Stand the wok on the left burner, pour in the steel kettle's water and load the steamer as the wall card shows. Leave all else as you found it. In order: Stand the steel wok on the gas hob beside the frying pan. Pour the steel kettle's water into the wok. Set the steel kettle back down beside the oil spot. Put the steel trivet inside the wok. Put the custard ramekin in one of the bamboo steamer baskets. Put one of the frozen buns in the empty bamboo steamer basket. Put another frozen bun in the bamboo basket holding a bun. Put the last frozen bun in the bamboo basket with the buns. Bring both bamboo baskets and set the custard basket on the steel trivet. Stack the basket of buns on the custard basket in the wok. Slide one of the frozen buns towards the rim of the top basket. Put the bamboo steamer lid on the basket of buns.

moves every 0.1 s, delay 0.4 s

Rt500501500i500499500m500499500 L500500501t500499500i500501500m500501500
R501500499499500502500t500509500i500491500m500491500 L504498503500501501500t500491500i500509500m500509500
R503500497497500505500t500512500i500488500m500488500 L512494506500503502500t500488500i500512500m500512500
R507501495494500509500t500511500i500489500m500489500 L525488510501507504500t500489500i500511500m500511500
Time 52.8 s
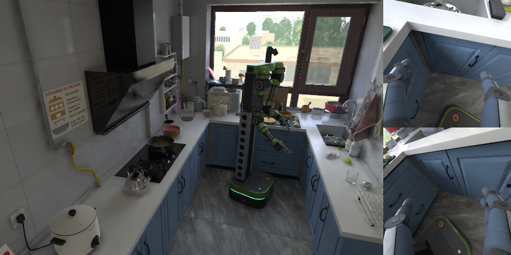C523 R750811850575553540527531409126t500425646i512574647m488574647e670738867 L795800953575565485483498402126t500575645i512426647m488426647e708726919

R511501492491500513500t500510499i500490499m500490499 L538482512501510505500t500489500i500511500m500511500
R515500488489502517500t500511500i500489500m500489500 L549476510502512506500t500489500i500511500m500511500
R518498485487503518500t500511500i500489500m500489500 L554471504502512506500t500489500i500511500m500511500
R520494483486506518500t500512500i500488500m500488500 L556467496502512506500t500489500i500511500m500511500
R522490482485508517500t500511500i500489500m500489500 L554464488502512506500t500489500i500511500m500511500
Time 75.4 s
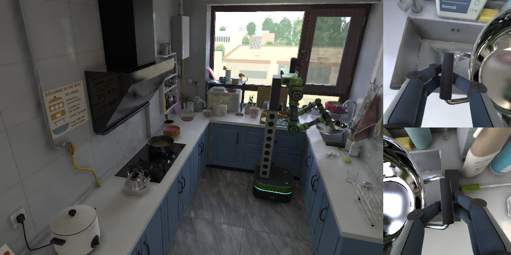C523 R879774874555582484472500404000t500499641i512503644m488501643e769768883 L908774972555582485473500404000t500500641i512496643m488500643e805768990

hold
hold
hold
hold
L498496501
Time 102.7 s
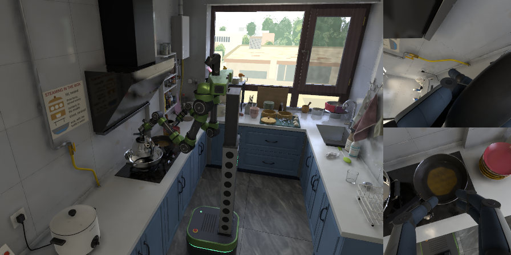C523 R455743838449582526546501589034t500474645i512525646m488525647e549736787 L382713730411534468513584552000t500511645i512536561m488535560e490729701

L496496560504515498500m500457458
L496496558504515498500m500467459
L496496557504514498500m500469460
L496496557504514498500t500499499m500467459
L496496558504514497500m500462458
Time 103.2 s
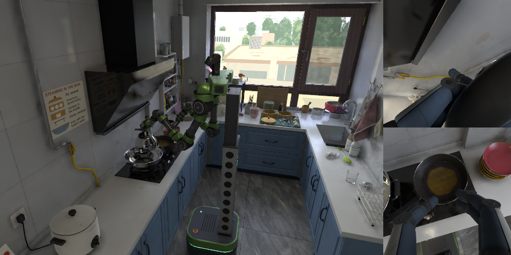C523 R455743838449582526546501589034t500474645i512525646m488525647e549736787 L380714755406533487522584550000t500511645i512536561m488534560e487726708

L497496558503515497500m500459458
L496496558503515497500t500499500m500455458
L497496551503513497500m500462459
L497496540502511497500m500468460
L499496526502508497500t500499500m500466459
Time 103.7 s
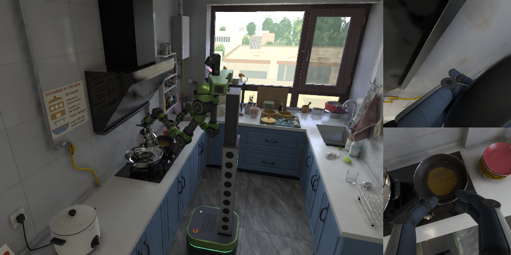C523 R455743838449582526546500589034t500474645i512525646m488525647e549736787 L378714780405532507531583547000t500512644i512536561m488534560e483721717

L501495513m500462458
Lm500458458
Lt500499500m500454458
Lm500464459
L501496497m500469460
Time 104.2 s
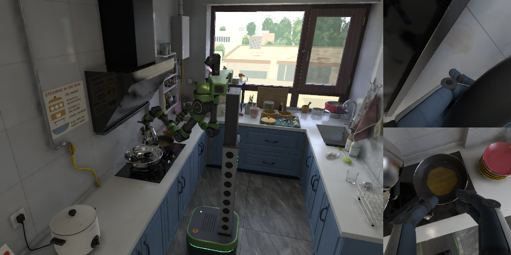C523 R455743838449582526546501589034t500474645i512525646m488525647e549736787 L376714797407530521537582543000t500512645i512536561m488534559e479717722

Lm500466459
Lm500462458
Lt500499500m500458458
Lm500455458
Lm500452459
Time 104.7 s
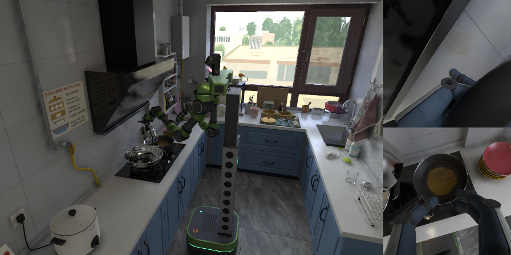C523 R455743838449582526546501589034t500474645i512525646m488525647e549736787 L376714797407530522537582543000t500513645i512536561m488534559e479716722

Lm500465459
Lt500498500m500467460
Lm500463459
Lt500498501m500459458
Lm500455458
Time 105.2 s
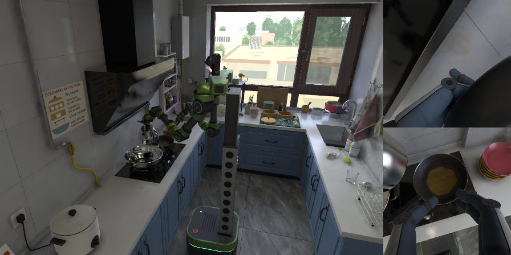C523 R455743839449582526546501589034t500474645i512525646m488525647e549736787 L376714798407530522537582544000t500513645i512536561m488534559e479716723

Lm500452459
Lm500452460
Lm500460459
Lt500497500i500471461m500457459
Lm500453459
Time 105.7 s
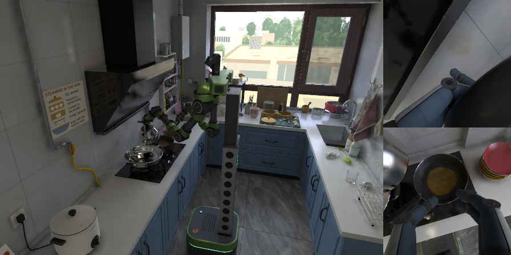C523 R455743839449582526546501589034t500474645i512525646m488525647e549736787 L376714798407530522537582544000t500515647i512536560m488534559e479716723

Lm500452461
Lt500497499
Lm500452461
hold
Lt500496500
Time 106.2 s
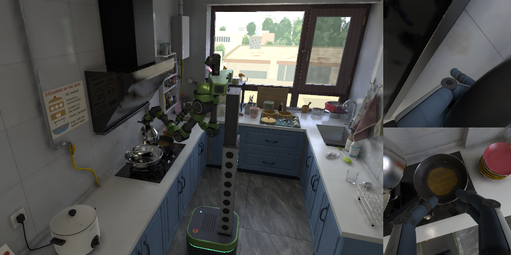C523 R455743838449582526546501589034t500474645i512525646m488525647e549736787 L376714798407530522537582544000t500515647i512536560m488534558e479717722

Lt500497500
hold
Li500471462
Li500470462m500451461
hold
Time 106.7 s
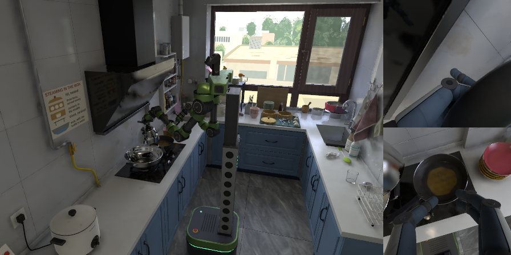C523 R455743838449582526546501589034t500474645i512525646m488525647e549736787 L376714797407530522537582543000t500515647i512536560m488534558e479717722

Lt500497499i500470463m500451462
Li500469463
Lt500497498
Lt500496499
hold
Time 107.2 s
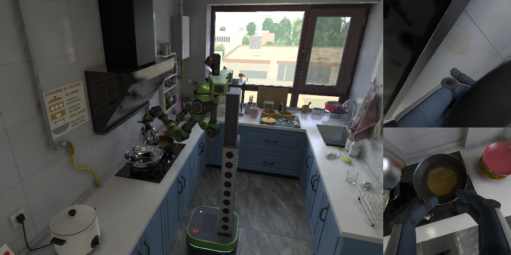C523 R455743839449582526546501589034t500474645i512525646m488525647e549736787 L376714798407530522537582543000t500515647i512536560m488534558e479717723

Li500470463
Lt500496500m500451461
hold
hold
L502496499t500496499i500469464m500451462
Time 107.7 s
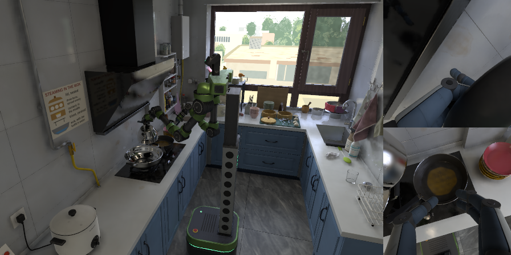C523 R455743839449582526546501589034t500474645i512525646m488525647e549736787 L376714798407530522537582544000t500514647i512535560m488534558e479716723

hold
hold
Lt500497498m500450463
Li500469465
hold
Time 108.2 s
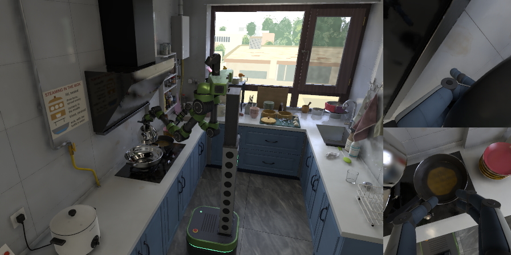C523 R455743838449582526546501589034t500474645i512525646m488525647e549736787 L376714798407530522537582544000t500514647i512535560m488533558e479716723

Li500469465
Lt500497500
Li500469464m500450463
Lt500498500
Lm500450462
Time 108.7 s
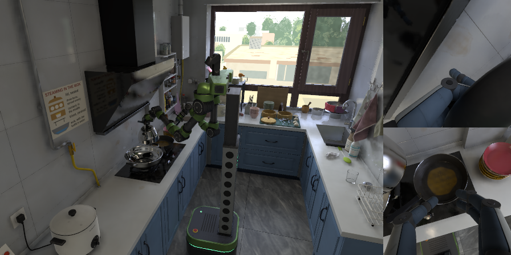C523 R455743838449582526546501589034t500474645i512525646m488525647e550736787 L377714798407530522537582544000t500513645i512535560m488533558e479716723

Li500470464m500451462
Lt500498500
hold
L501497497502500496500i500470463
L502496492505500496500
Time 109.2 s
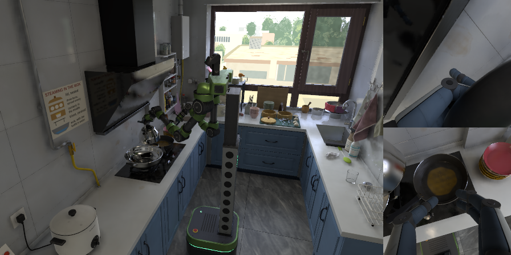C523 R455743838449582526546501589034t500474645i512525646m488525647e549736787 L377714798407530522537582543000t500513646i512535560m488533558e479717723

L503495485510500495500
L502493478516500495500t500498500m500451461
L501494474520500494500
L499494471523500494500i500470464
L499495471523500494500i500469464
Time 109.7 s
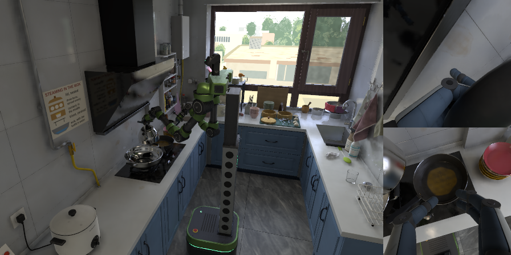C523 R455743839449582526546501589034t500474645i512525646m488525647e549736787 L376714796407529523537580547000t500514646i512535559m488533558e480718721

L501497471522500495500
L503498473521500495500t500497500i500470464
L503498474520500496500t500497499m500452461
L501499476519500496500i500469464
L500501478517500496500
